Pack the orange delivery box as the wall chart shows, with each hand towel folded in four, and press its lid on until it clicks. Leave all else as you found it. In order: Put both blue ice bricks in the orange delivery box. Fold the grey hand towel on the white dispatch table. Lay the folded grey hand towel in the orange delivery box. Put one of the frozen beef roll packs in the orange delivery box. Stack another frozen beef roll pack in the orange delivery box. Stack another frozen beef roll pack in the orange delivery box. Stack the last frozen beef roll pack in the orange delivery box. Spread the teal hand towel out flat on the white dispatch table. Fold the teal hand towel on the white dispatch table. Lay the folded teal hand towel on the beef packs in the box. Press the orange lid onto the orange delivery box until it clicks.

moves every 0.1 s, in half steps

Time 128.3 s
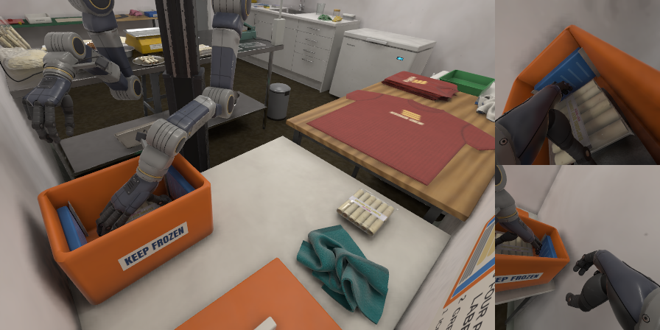C538 R386587383501596471501471404046t515517624i524577625m506577625r490540566l478539559e386595482 L434628353501600501576498565096t515533610i521375611m504374612r488374609l472382591e479586439

Ll499496496
hold
hold
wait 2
L502500503
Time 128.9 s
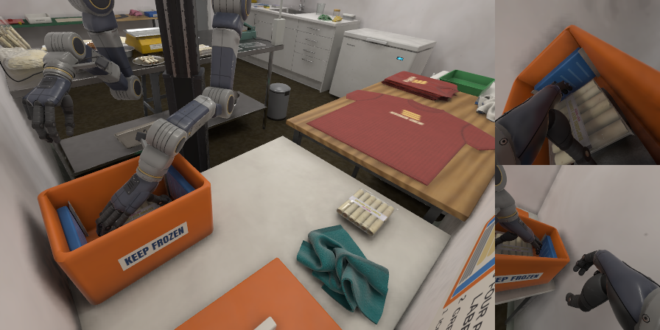C538 R386587383501596471501471404046t515517624i524577625m506577625r490540566l478539559e386595482 L434628353501600501576498565096t515532610i521374610m504374612r488374608l471378588e479586439

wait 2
L501498502
hold
L501496502
L501486502
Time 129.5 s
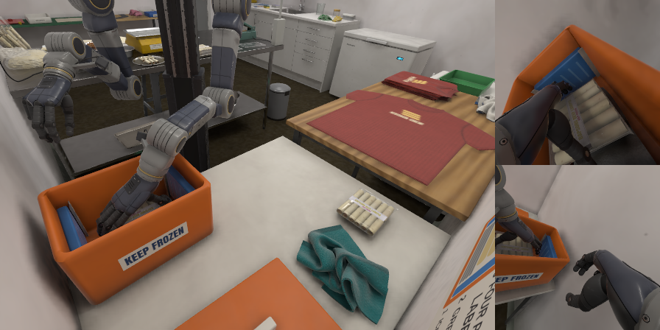C538 R386587383501596471501471404046t515517624i524577625m506577625r490540566l478539559e386595482 L434628353501600501576498565096t515532610i521374610m504374612r488374608l471378588e479586440

L501472502
L504452502
L509434503500496500500
L523424506500490500500
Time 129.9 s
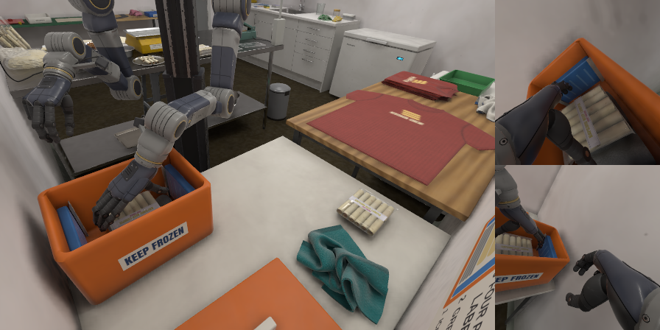C538 R386587383501596471501471404046t515517624i524577625m506577625r490540566l478539559e386595482 L435616353501600501575499566096t515532610i521374610m504374612r488374608l471378588e479586438

L539422508500484500500
L560428511500478500500
L575436513500474500500
L586444515501472502500
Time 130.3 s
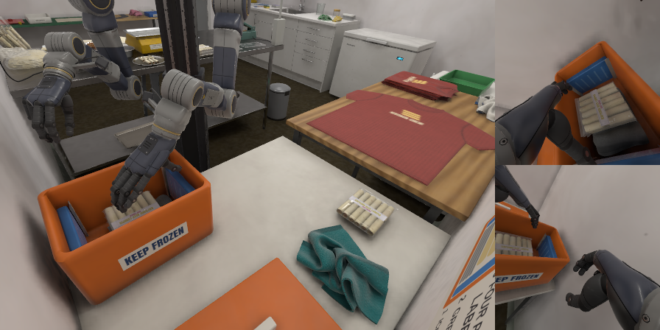C538 R386587383501596471501471404046t515517624i524577625m506577625r490540566l478539559e386595482 L449601355501600500562499578096t515532610i521374610m504374612r488374608l471378588e481586439

L592448517502472499500t500504496i500496496m500496496r500495496l499497496
L595456517502472499500
L596466516502472499500l499497496
L597480518500472500500
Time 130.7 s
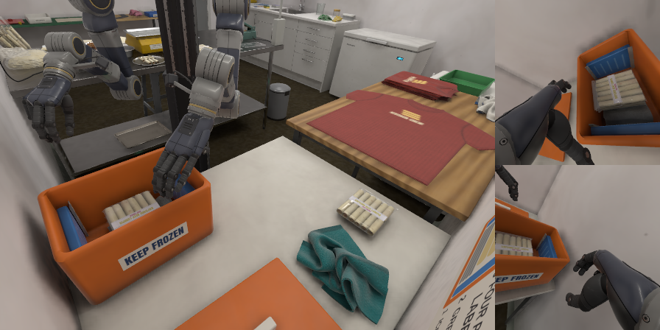C538 R386587383501596471501471404046t515517624i524577625m506577625r490540566l478539559e386595482 L470593358500600501544499590096t515536607i522370607m504370608r488369605l470377586e485587441

L600492518500472500500
L602506517502472499500
L602518517502472499500
L600526518500472500500
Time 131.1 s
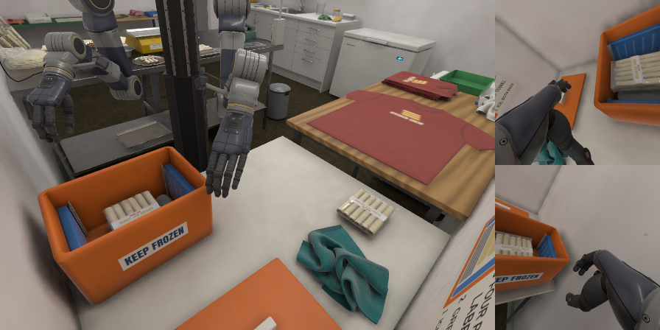C538 R386586383501596471501471404046t515517624i524577625m506577625r490540566l478539559e386595482 L493595362500600501523499597096t515536606i522370606m504370608r488369604l470377585e488589445

L600532518500472500500
L599534517499470498500
L597536518499470498500
L597536518502472499500
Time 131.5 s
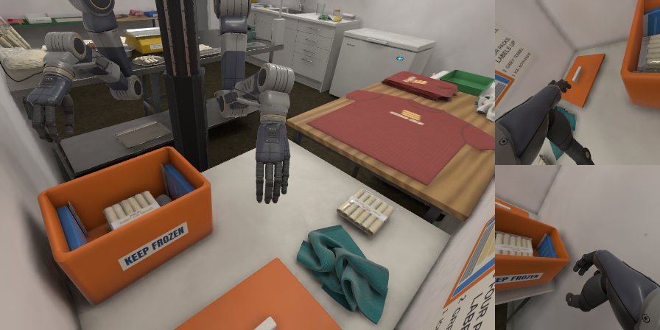C538 R386586383501596471501471404046t515517624i524577625m506577625r490540566l478539559e386595482 L515603366499600501501499600096t515536606i522370606m504370608r488369604l470377585e491591450

L599534517502472499500
L599534517499472498500
L597534518499472498500
L597534518500470500500
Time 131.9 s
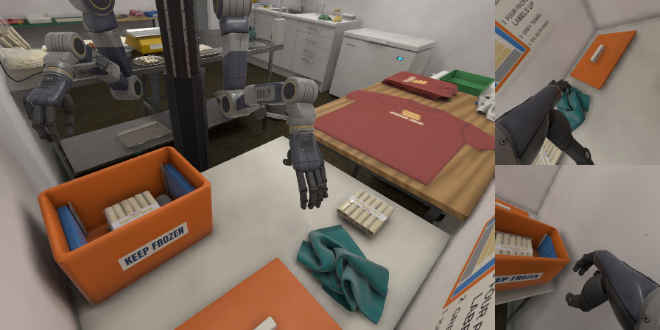C538 R386586383501596471501471404046t515517624i524577625m506577625r490540566l478539559e386595482 L537611369499600502479498598096t515536606i522370606m504370608r488369604l470377585e493591451

L597534518500470500500e508494487
L597534518499472498500
L597534518499472498500
L597534518499472498500
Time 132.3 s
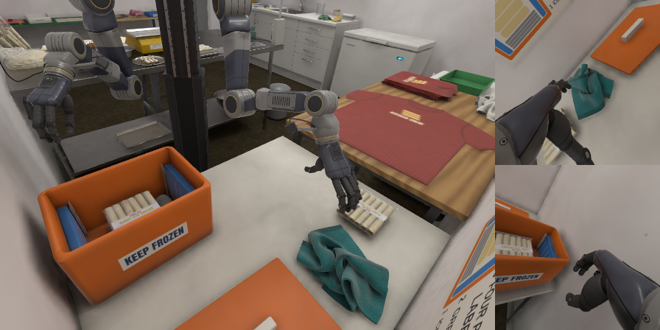C538 R386586383501596471501471404046t515517624i524577625m506577625r490540566l478539559e386595482 L559619373499600501458498591096t515536606i522370606m504370608r488369604l470377585e497590448

L597534518499472498500
L597534518499470498500
L596534519502470499500
L593532518502472499500
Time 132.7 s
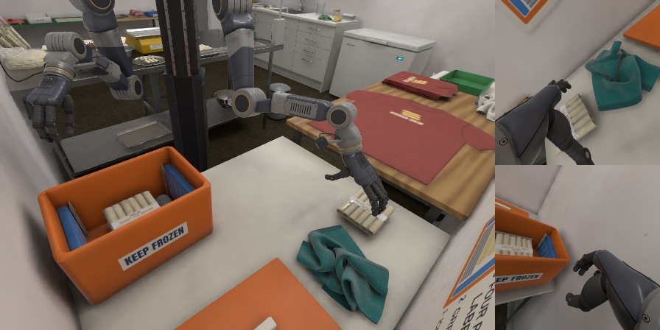C538 R386586383501596471501471404046t515517624i524577625m506577625r490540566l478539559e386595482 L581627376498600502439497579096t515536606i522370606m504370608r488369604l470377585e504586442

L588528514499474498500
L573524512499478498500
L557518511499484498500
L536510508499490498500
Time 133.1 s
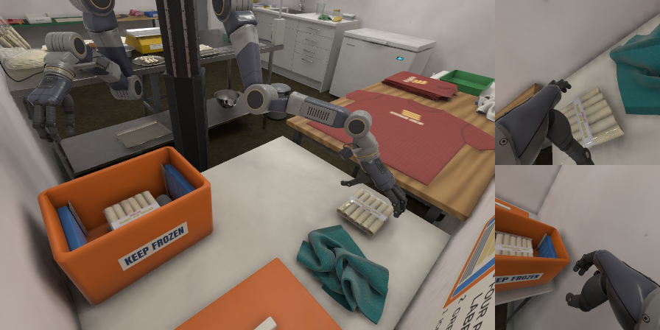C538 R387586383501596471501471404046t515517624i524577625m506577625r490540566l478539559e386595482 L596633379498600501428498569096t515536606i522370606m504370608r488369604l470377585e513581438

L519504504501494497500
L507500503
hold
hold
hold
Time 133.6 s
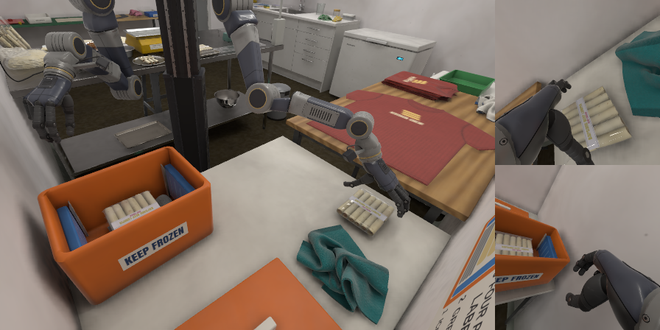C538 R387586383501596471501471404046t515517624i524577625m506577625r490540566l478539559e386595482 L598633379499600501427498568096t515536606i522370606m504370608r488369604l470377585e514580438

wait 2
L496496501
hold
L497498502
hold
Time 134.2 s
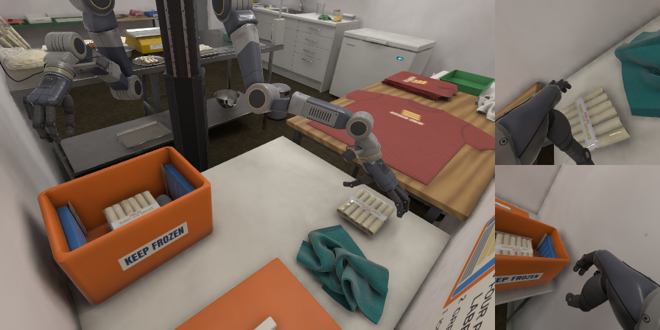C538 R386586383501596471501471404046t515517624i524577625m506577625r490540566l478539559e386595482 L597633379499600501427498568096t515536606i522370606m504370608r488369604l470377585e514580438

hold
L497508502500504500500
L496522501500508500500
L494536499500512500500
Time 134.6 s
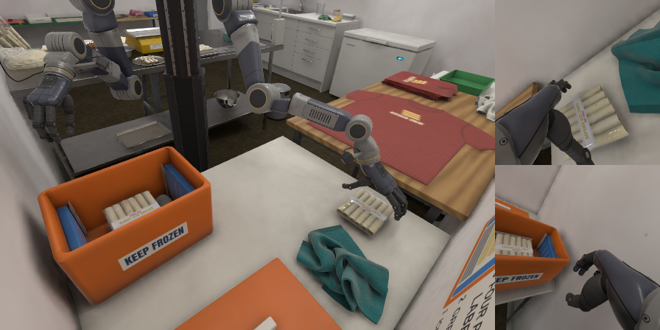C538 R386586383501596471501471404046t515517624i524577625m506577625r490540566l478539559e386595482 L597637379499600502430498571096t515536606i522370606m504370608r488369604l470377585e515580438

L494542499497512499500
L496534501
L497522502500502500500
L498508501
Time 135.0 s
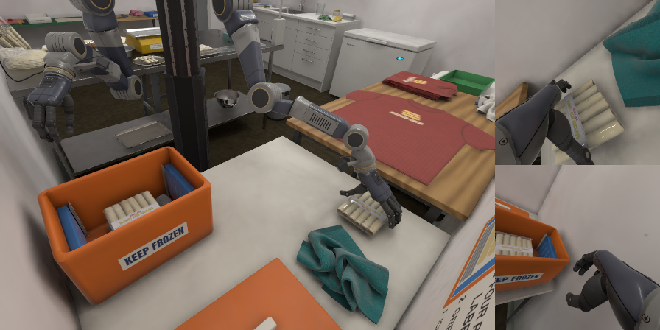C538 R387586383501596471501471404046t515517624i524577625m506577625r490540566l478539559e386595482 L596644378498600501433498574096t515536606i522370606m504370608r488369604l470377585e516580439

hold
hold
Lt500497504i500504504m500504504r500504504l501505505
Lt500489509i500512510m500512510r500512510l502511511
Lt500488510r500513510l502512511
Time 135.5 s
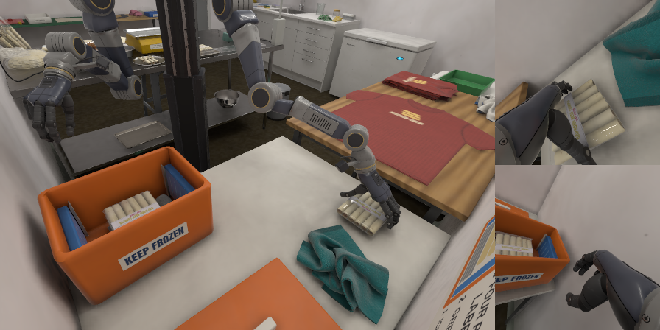C538 R387586383501596471501471404046t515517624i524577625m506577625r490540566l478539559e386595482 L597644378499600501433498574096t515530612i522377613m504377615r488376611l472386595e516580439

Lt500490507i500512509m500512509r500513509
Lt500494504i500511508m500511508r500511507l500505503
Lt500500501i500504503m500505504r499500500
Lt500501498i499501499m500499498r500501500l499497498
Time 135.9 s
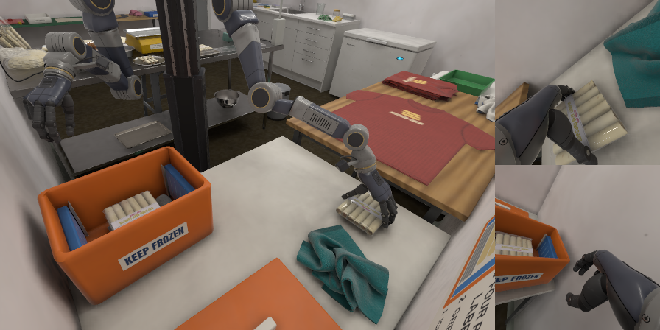C538 R386586383501596471501471404046t515517624i524577625m506577625r490540566l478539559e386595482 L597643378499600501433499574096t515526617i521385619m504386622r487384617l473395602e516580439

Lt500493502i499503500m500499497r500502501
Lt500485505i499507501m500501498r500503501
Lt500487505i500507502m500504500
Lt500484505i500512505m500509503r500504501l499503502
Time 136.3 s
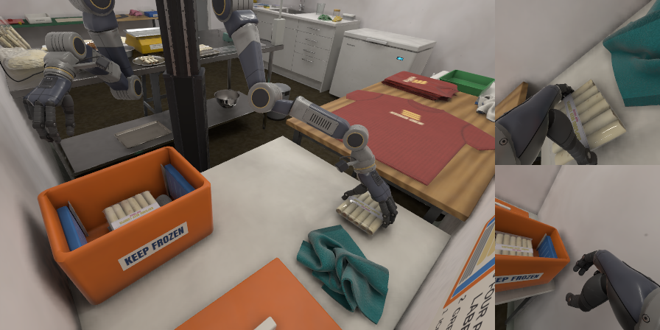C538 R386586383501596471501471404046t515517624i524577625m506577625r490540566l478539559e386595482 L596644378498600501433498574096t516522618i521385618m504385619r487384616l472391599e516580439

L498498501t499485505m500510504
Lt499485505m500509504r500503501
hold
L497492502t498484505i501511504m500507502l500499499
L494482502
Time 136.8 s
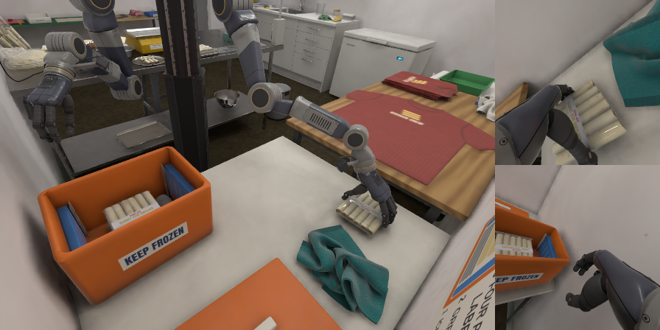C538 R387586383501596471501471404046t515517624i524577625m506577625r490540566l478539559e386595482 L596643378498600501433498574096t516522618i521385619m504386621r487385617l472396602e516580439

L486464500500504500500
L472448497499510498500
L451438494499516498500t496484504r501503501
L432432491500522500500
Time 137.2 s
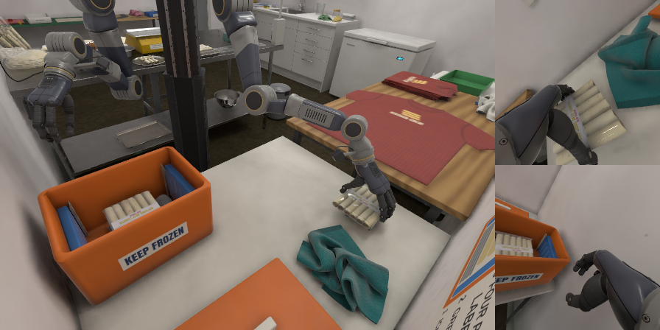C538 R387586383501596471501471404046t515517624i524577625m506577625r490540566l478539559e386595482 L590634377499600501439499579096t516522618i521385619m504386621r487385616l472396602e511583440

L420434490501526502500
L410438487501526502500
L406440487500528500500
L406440487500528500500
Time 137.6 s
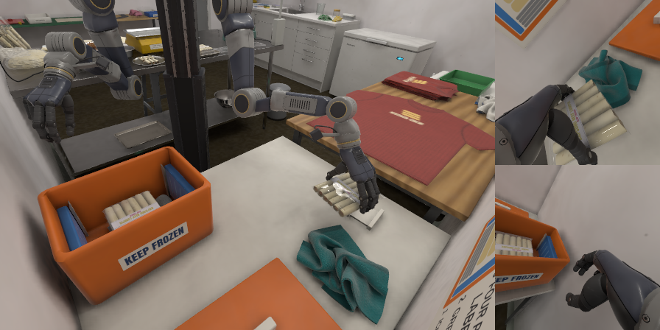C538 R387586383501596471501471404046t515517624i524577625m506577625r490540566l478539559e386595482 L572620375500600501456499590096t516522618i521385619m504386621r488385616l473396602e503587444

L406438487501528502500
L406438487501528502500t495485504i501510504r500504502
L406440487500528500500
L408440486500528500500
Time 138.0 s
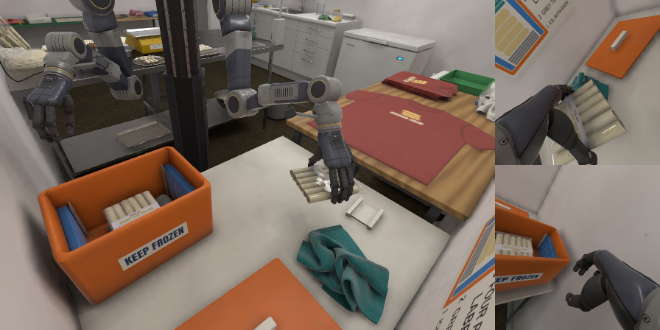C538 R386586383501596471501471404046t515517624i524577625m506577625r490540566l478539559e386595482 L551608372500600501475499597096t515522618i521385619m504386621r487384617l473396602e498589446

L408440486501528502500m501508501r500506502
L406440487499528503500
L405446486498528501500
L403454487500528500500e484494482
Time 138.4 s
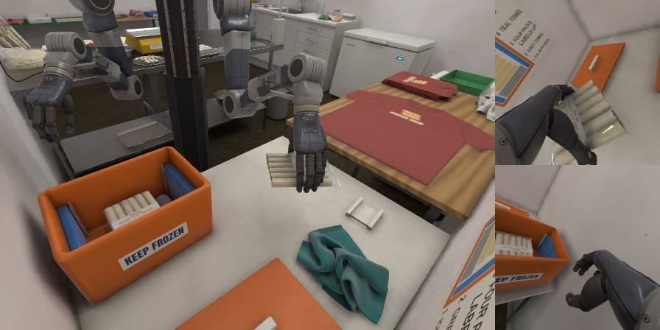C538 R386586383501596471501471404046t515517624i524577625m506577625r490540566l478539559e386595482 L531596368500600501497499600096t515522618i522385619m504386621r488385617l473396602e496588444

L400466486501528502500
L398478486501528502500
L395490485500528500500
L393498486500528500500
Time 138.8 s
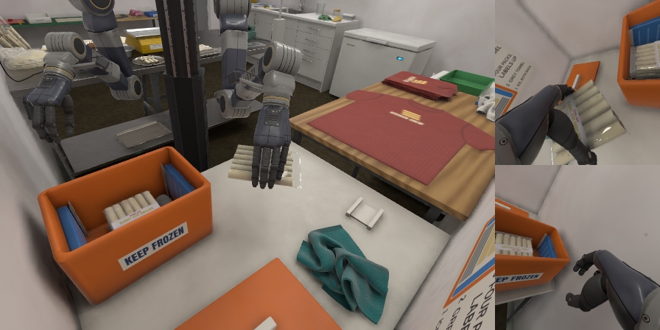C538 R386587383501596471501471404046t515517624i524577625m506577625r490540566l478539559e386595482 L508591365501600502518498598096t515522618i522385619m504386621r488385617l473396602e492588442

L391500487500528500500
L391502487498528501500
L392502484498528501500i501510504m500508502l498499500
L392504484500528500500
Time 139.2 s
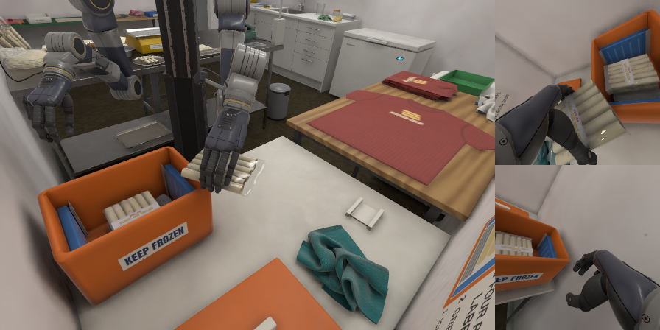C538 R386586383501596471501471404046t515517624i524577625m506577625r490540566l478539559e386595482 L484592361501600501539498592096t515522618i522385619m504386621r488385617l472396602e488588442

L393504486500528500500
L393504486499528503500t497486504i500509504l500501501
L393506486499528503500
L395508485498526501500
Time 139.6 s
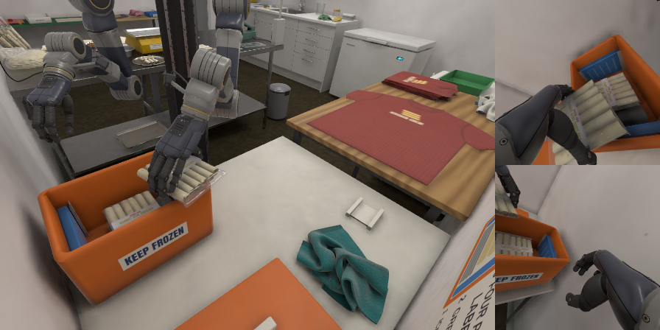C538 R386587383501596471501471404046t515517624i524577625m506577625r490540566l478539559e386595482 L460594357501600502558498581096t515522618i522384619m504386621r488385617l471395602e483586438

L398508486498526501500
L404506488500524500500
L421504492500520500500
L439502494498516501500
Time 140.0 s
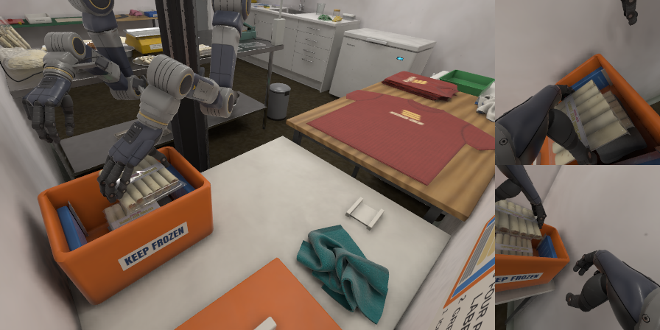C538 R386587383501596471501471404046t515517624i524577625m506577625r490540566l478539559e386595482 L439596354501600502572498570096t515522618i522384619m504386621r488385617l471396602e478582433

L462500496498510501500
L480500499498506501500m499507501r500507503l501500500
hold
hold
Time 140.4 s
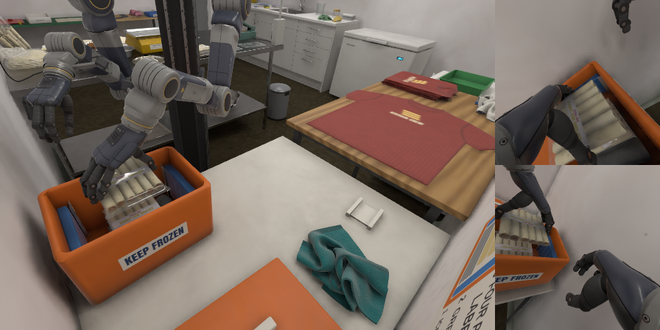C538 R386587383501596471501471404046t515517624i524577625m506577625r490540566l478539559e386595482 L433596353501600501576499566096t515522618i521384619m504386621r487385617l472395602e477581432

hold
Li501508503r500508503l500501501
hold
L504498502
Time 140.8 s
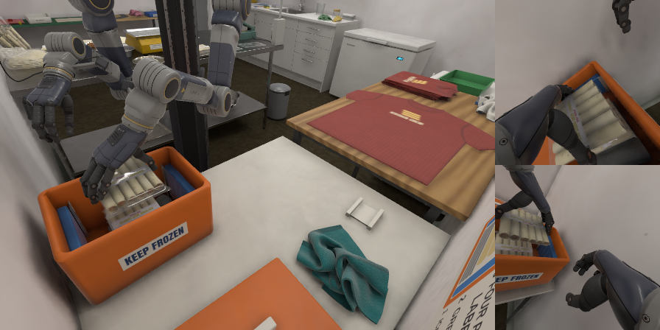C538 R386587383501596471501471404046t515517624i524577625m506577625r490540566l478539559e386595482 L434596353501600501575499566096t515522618i521385619m504386621r487385617l472396602e477581432

hold
hold
hold
L499502503
L498510501500502500500
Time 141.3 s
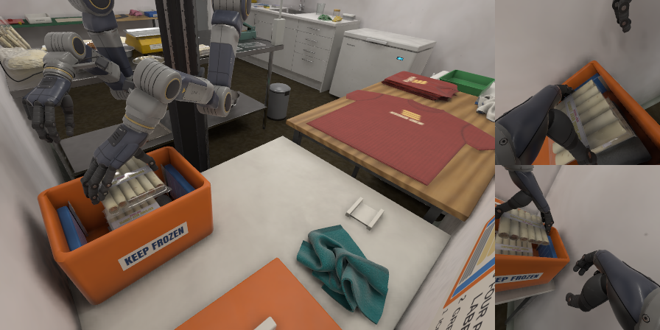C538 R386587383501596471501471404046t515517624i524577625m506577625r490540566l478539559e386595482 L434597353501600501575499566096t515522618i521385619m504386621r487385617l472396602e477581432

L498526501500506500500
L500540500500506500500
L500554500
L500562500
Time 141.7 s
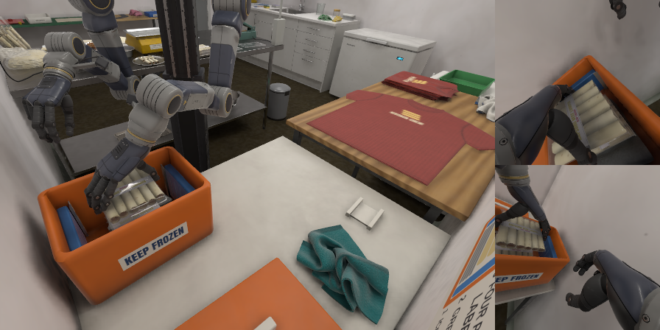C538 R386587383501596471501471404046t515517624i524577625m506577625r490540566l478539559e386595482 L433606353501600501578499563096t515522618i522385619m503386621r487385617l472395602e478583434

L501566502i500507503m501507502r501509503l500503502
L501560502498502501500
L501550502
L501536502
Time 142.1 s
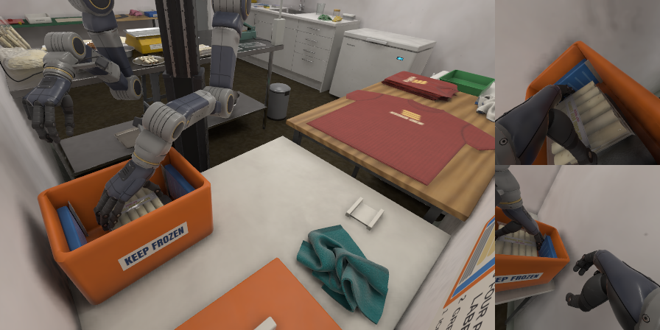C538 R386587383501596471501471404046t515517624i524577625m506577625r490540566l478539559e386595482 L433619353501600501578499562096t516522618i522385619m503386622r487385617l472396602e478585438

L501522502
L501512502t500488505i500505502m501505501r501506502l500501500
L501504502t497496502i500502501m500502501r500502501
Lt500500499i500499499m500499499r500499499l500499499
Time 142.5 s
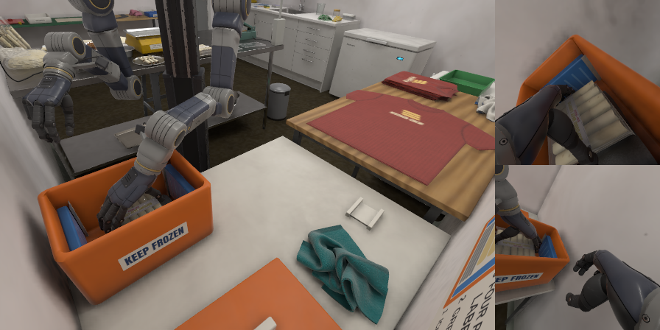C538 R386586383501596471501471404046t515517624i524577625m506577625r490540566l478539559e386595482 L433623353500600501578499563096t517523618i522385619m504386622r487386618l472397603e479586438

Lt500501499i500497498m500497498r500497498l500496498
Lt505503497i500496497m500496497r500496497l500495497
Lt503504497i500495497m500495497r500495497l500495497
Lt497508493i500491493m500491492r500493494l498483485
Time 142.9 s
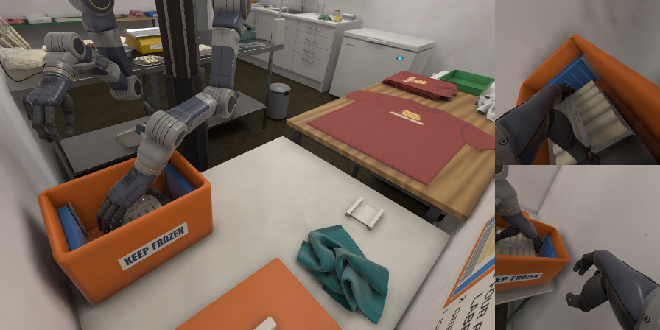C538 R386587383501596471501471404046t515517624i524577625m506577625r490540566l478539559e386595482 L433623353501600501578499562096t520527615i522381616m504382619r487381615l473393601e479586438

Lt495506495i499493494m500492493r500493494l498485487
Li499496496r500494495
L501500502l499496496
Ll500499498
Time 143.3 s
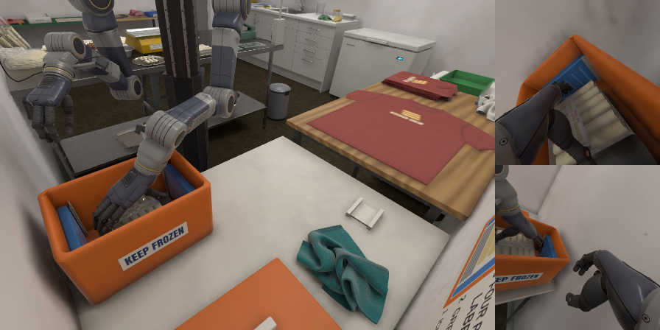C538 R386587383501596471501471404046t515517624i524577625m506577625r490540566l478539559e386595482 L433623353501600501578499562096t515532610i521374611m503374612r487374609l471379588e479586438

hold
hold
R508494495502502499500t500505500i500495500m500495500 L499486503
R518488484504506499500 L502470503
